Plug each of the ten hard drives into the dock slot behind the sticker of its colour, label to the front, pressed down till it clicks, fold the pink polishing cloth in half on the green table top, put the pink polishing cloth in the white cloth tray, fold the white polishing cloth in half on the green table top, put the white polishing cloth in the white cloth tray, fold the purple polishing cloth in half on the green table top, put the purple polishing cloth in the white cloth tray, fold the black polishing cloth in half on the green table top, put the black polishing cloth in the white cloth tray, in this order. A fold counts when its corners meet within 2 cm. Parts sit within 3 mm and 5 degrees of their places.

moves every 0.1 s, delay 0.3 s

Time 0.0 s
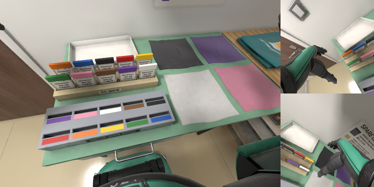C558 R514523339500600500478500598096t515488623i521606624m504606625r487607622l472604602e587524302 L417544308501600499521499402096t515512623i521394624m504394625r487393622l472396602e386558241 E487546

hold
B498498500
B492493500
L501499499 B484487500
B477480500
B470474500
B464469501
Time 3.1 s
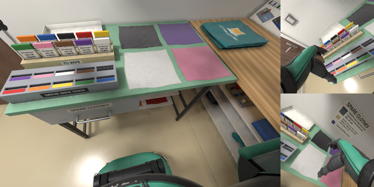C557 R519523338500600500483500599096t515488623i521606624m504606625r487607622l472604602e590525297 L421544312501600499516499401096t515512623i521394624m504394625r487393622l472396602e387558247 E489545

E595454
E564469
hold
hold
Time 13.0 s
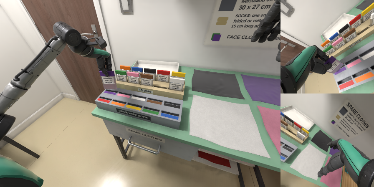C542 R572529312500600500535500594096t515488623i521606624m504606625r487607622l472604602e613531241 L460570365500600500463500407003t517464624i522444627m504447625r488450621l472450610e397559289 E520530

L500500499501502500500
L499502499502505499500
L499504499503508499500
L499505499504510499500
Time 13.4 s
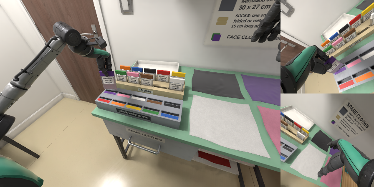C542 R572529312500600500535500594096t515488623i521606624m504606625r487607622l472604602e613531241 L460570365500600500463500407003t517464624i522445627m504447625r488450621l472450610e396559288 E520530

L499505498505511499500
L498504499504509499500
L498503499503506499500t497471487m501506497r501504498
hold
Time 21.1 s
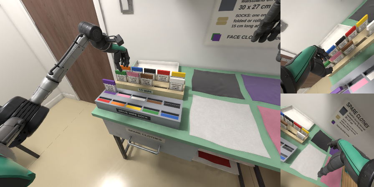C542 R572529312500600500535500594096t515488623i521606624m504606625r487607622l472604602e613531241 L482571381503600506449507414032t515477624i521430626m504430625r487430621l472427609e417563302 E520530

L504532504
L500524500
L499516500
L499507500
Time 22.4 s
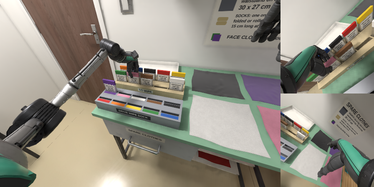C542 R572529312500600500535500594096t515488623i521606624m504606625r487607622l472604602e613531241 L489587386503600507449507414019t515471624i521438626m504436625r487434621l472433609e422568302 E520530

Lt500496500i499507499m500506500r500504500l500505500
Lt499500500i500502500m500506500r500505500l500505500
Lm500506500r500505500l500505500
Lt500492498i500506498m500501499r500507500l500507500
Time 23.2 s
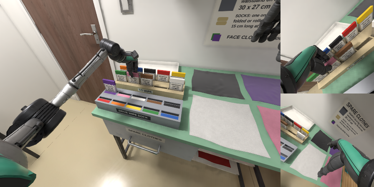C542 R572529312500600500535500594096t515488623i521606624m504606625r487607622l472604602e613531241 L489587386503600507449507414005t515466624i521446626m504446625r487448622l472448609e422568302 E520530

Lt503471487i500521490m500508496r501505498
Li498521491r501504498
Li497520491m500506497
hold
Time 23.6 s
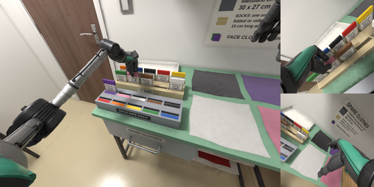C542 R572529312500600500535500594096t515488623i521606624m504606625r487607622l472604602e613531241 L489587386503600507449507414004t517465624i523446626m504447624r488450622l472450609e422568302 E520530

hold
L500496500
L500492500
L500484500
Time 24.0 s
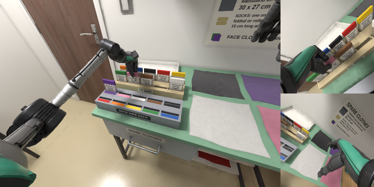C542 R572529312500600500535500594096t515488623i521606624m504606625r487607622l472604602e613531241 L489587386503600507449507414003t516465624i520445626m504448624r488451621l472450609e422568302 E520530

L500477499
L500469498e501486507
L499465495
L494471484
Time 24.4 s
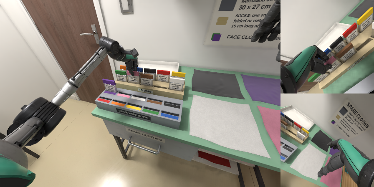C542 R572529312500600500535500594096t515488623i521606624m504606625r487607622l472604602e613531241 L489581386503600507449507414003t516465624i520445626m504448624r488451621l472450609e423566303 E520530

L490482471
L486492463t501471487i499522490m501505498r500502499
L485497460
L485500461
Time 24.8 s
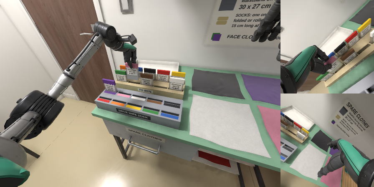C542 R572529312500600500535500594096t515488623i521606624m504606625r487607622l472604602e612531241 L487570381503600507449508414003t516465624i520445626m504448624r488451621l472450609e419563303 E520530

L487501463i497521490r501504498
L489503469
L491505476
L495507486
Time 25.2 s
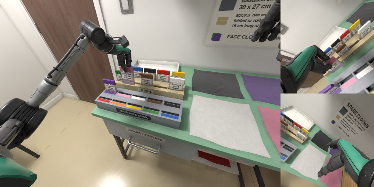C542 R572529312500600500535500594096t515488623i521606624m504606625r487607622l472604602e613531241 L481569366503600508449508414004t516465624i522446626m504447625r487449622l472450609e407564295 E520530

L498508494
hold
hold
hold
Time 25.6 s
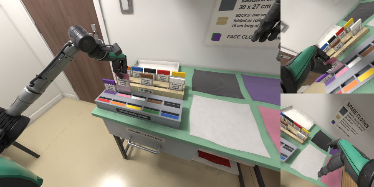C542 R572529312500600500535500594096t515488623i521606624m504606625r487607622l472604602e613531241 L478571358503600507449508414004t516465624i523446626m504447625r488449622l472450609e401564291 E520530

hold
L499501500500499500500
L499503500499498500500
L499504500499498500500r501506497
L499504500500498500500
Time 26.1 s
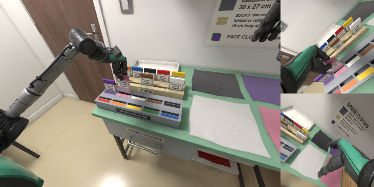C542 R572529312500600500535500594096t515488623i521606624m504606625r487607622l472604602e613531241 L478572357503600507449507414004t516465624i523446626m504447625r488449622l472450609e401564291 E520530

L499505500
L499506500
L500506500
L500506500
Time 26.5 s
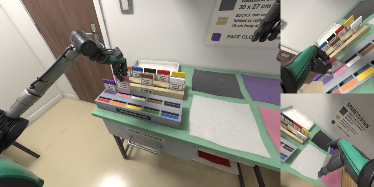C542 R572529312500600500535500594096t515488623i521606624m504606625r487607622l472604602e613531241 L477574358503600506452507413004t516465624i523446626m504447625r488449622l472450609e401564290 E520530

hold
hold
hold
L500501500
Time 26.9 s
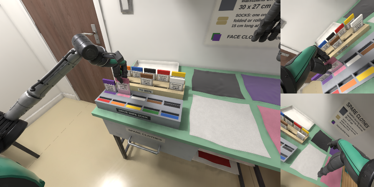C542 R572529312500600500535500594096t515488623i521606624m504606625r487607622l472604602e613531241 L477577358503600506452507413004t516465624i523446626m504447625r488449622l472450609e400565289 E520530

L500503500
L500505500
L500507499
L500508499i496521490m500504498
L500509499
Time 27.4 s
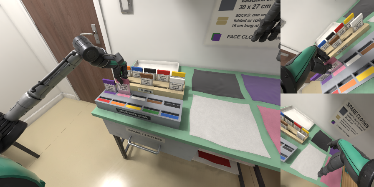C542 R572529312500600500535500594096t515488623i521606624m504606625r487607622l472604602e613531241 L477578358503600506452507413004t516465624i523446626m504447625r488449622l472450609e400565289 E520530

L500508500
L500508500
L499506500
L500506500
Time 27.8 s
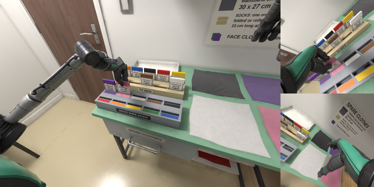C542 R572529312500600500535500594096t515488623i521606624m504606625r487607622l472604602e613531241 L477581358503600506452507412004t516465624i523446626m504447625r488449622l472450609e399566288 E520530

L500506500499500500500
hold
hold
L500503499
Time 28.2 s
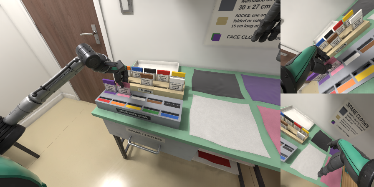C542 R572529312500600500535500594096t515488623i521606624m504606625r487607622l472604602e613531241 L477583358503600507452508412003t516465624i523446626m504447625r488449622l472450609e399566288 E520530

L500501499
L500498500t502471487i497522489r501506497
L500497499
L500496499
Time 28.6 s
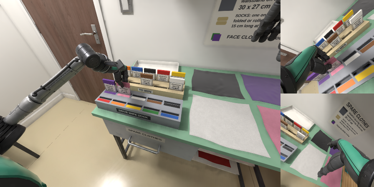C542 R572529312500600500535500594096t515488623i521606624m504606625r487607622l472604602e613531241 L477582358503600506452507412004t516465624i522446626m504447625r488449622l472450609e399566287 E520530

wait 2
L499498500
L499499500t501478492i500516493m500503499r501505497
Lt500492498i500506498m500501500r500502499
Lt500501500i499500500m500499500r500499500l500499500
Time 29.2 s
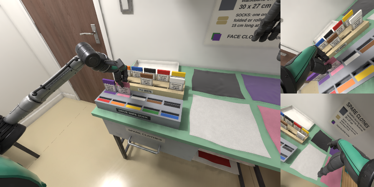C542 R572529312500600500535500594096t515488623i521606624m504606625r487607622l472604602e613530241 L477582358503600506452507413004t516465624i520446626m504447625r488449622l472450609e399566287 E520530

L500499499i498499500m500499500r500499500l500498500
Lt500501500i499498500m500498500r500498500l500497500
Lt500502499i499498499m500497499r500497500l500497500
Lt499505499i500493499m500494499r500493500l500495500
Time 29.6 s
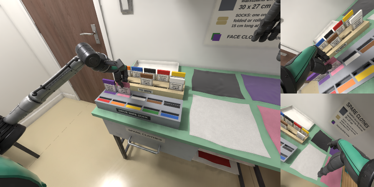C542 R572529312500600500535500594096t515488623i521606624m504606625r487607622l472604602e613531241 L477582358503600506452507412007t516467625i520444626m504446625r488448622l472449609e399566288 E520530

Lt499509500i500488500m500489501r500488500l500486500
Lt499508500i501488500m500488501r500491499l500483500
Li501493500r500491500
Lt500501500r500493500l500493500
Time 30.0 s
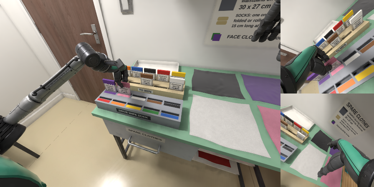C542 R572529312500600500535500594096t515488623i521606624m504606625r487607622l472604602e613531241 L477582358503600506452507412020t515472624i520437626m504439625r488440622l472442609e399566288 E520530

hold
hold
hold
L500495500
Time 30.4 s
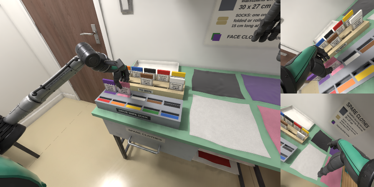C542 R572529312500600500535500594096t515488623i521606624m504606625r487607622l472604602e613531241 L477582358503600506452507412031t515477624i521430626m504431625r488431621l472428609e399566288 E520530

L500489500
L501480500
L505474500
L519476502
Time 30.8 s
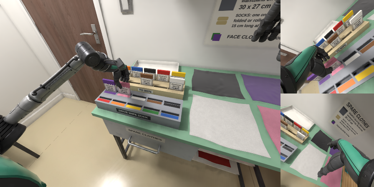C542 R572529312500600500535500594096t515488623i521606624m504606625r487607622l472604602e613531241 L477580358503600506452507412031t515476624i521430626m504430625r488430621l472428609e400566288 E520530

L534482503500501500500
L545491504
L549496505
L550499505e540500521
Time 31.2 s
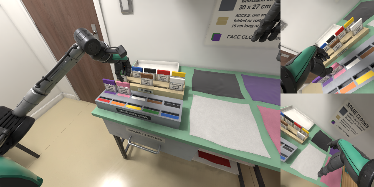C542 R572529312500600500535500594096t515488623i521606624m504606625r487607622l472604602e613531241 L487570359503600506451507413031t515476624i521430626m504430625r488430621l472428609e408566295 E520530

L550499504501501500500e540497518
L550500504
L550500505
L550500505
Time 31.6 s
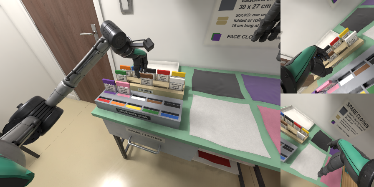C542 R572529312500600500535500594096t515488623i521606624m504606625r487607622l472604602e613531241 L508570360503600506451506413031t515476624i521430626m504430625r488430621l472428609e425566304 E520530

L550500505
L550500505
L549502505501501500500
L541513504
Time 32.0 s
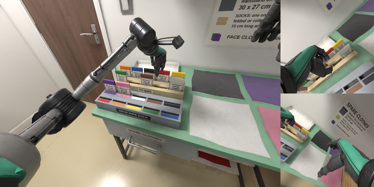C542 R572529312500600500535500594096t515488623i521606624m504606625r487607622l472604602e613531241 L526570362503600505450506413031t515476624i521430626m504430625r488430621l472428609e443564309 E520530

L531526504
L517533503501500499500
L506532501
L499525500
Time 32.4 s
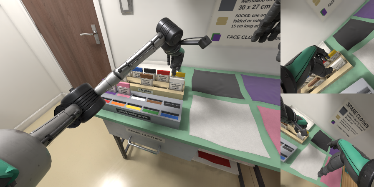C542 R572529312500600500535500594096t515488623i521606624m504606625r487607622l472604602e612531241 L544577363502600506449506414031t515476624i521430626m504430625r488430621l472428609e457562309 E520530

L498516500e493506499
L499507500
hold
hold
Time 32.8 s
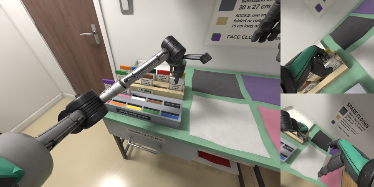C542 R572529312500600500535500594096t515488623i521606624m504606625r487607622l472604602e613531241 L545586364503600507450507414031t515476624i521430626m504430625r488430621l472428609e457567307 E520530

Lt500497500i500504500m500503500r500502500l500503500
Lt500495500i500506500m500505500r500505500l500505500
L500500500i500506500m500505500l500505500
Lt500496500i500506500m500505500r500505500l500505500
Lt500496500i500506500m500505500r500505500l500505500
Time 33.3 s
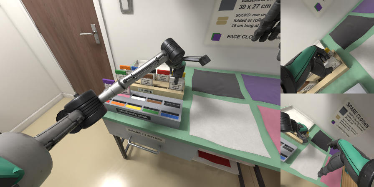C542 R572529312500600500535500594096t515488623i521606624m504606625r487607622l472604602e613531241 L545586363503600507450507414028t515475624i521432626m504432625r488431621l472429609e456567307 E520530

Li500506500m500505500r500505500l500505500
Lt500496500i500507500m500505500r500505500l500505500
Lt500496500i500507500m500505500r500505500l500505500
Lt500496500i500507499m500506500r500505500l500506500
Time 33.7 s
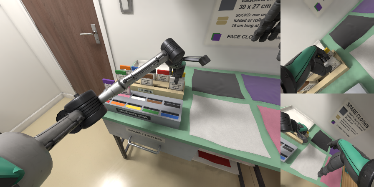C542 R572529312500600500535500594096t515488623i521606624m504606625r487607622l472604602e613531241 L545586363503600507450507414014t515469624i521441626m504439625r488438622l472437609e456567307 E520530

Lt500501500i500502499m500506500r500505500l501506500
Lt500498500i500504499m500501500r500506500l501506500
Lt501486496i499509497m500501498r500508500l500506500
Lt502474490i499515494m501504496
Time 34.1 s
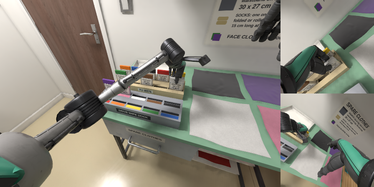C542 R572529312500600500535500594096t515488623i521606624m504606625r487607622l472604602e613531241 L545586363503600507450507414007t515468625i521445626m504446626r488444622l472443609e456567307 E520530

Lt503468485i498519491m501507496r500505498
Lt503469486r501506497
Li496520491l500501500
hold
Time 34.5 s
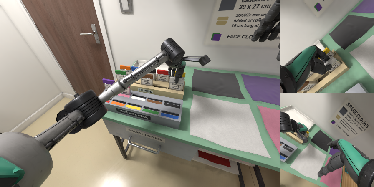C542 R572529312500600500535500594096t515488623i521606624m504606625r487607622l472604602e613531241 L545586363503600507450507414004t516466624i522446626m504447624r487450623l472450609e456567307 E520530

hold
L500495500
L500489500
L500480500
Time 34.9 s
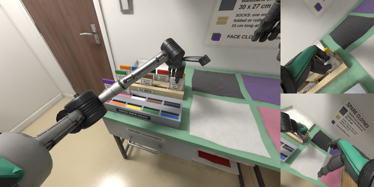C542 R572529312500600500535500594096t515488623i521606624m504606625r487607622l472604602e613531241 L545586363503600507450507414004t516466624i524447626m505447624r487450622l472451609e456567307 E520530

L500473498
L498465494
L495463489
L484474482
